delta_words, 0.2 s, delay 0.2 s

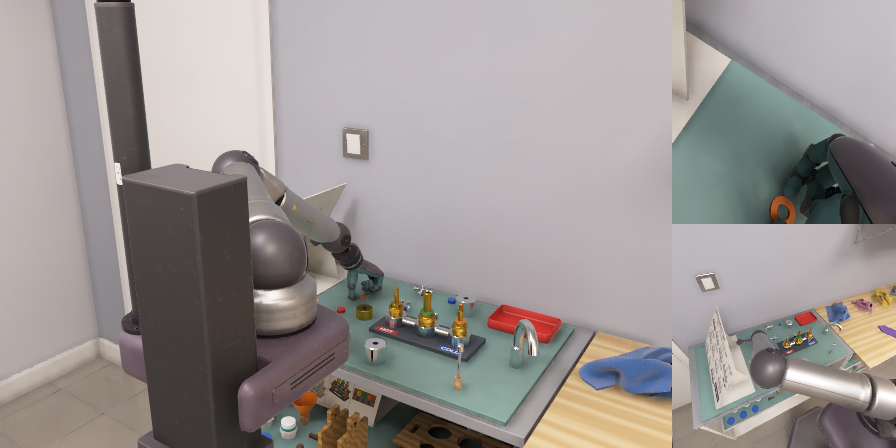R 65 716 1519, 0 100 0, 72 0 70, 10, tips 18 29 107, 18 63 108, 6 43 71, -10 40 62, -21 39 56. Base. Camera 724, 0 32 95, 100 1 0

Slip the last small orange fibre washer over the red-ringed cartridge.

R right 8 up 45 near 22 close 10t500502498i501495498m500500495r500501496l500501497 B500500500
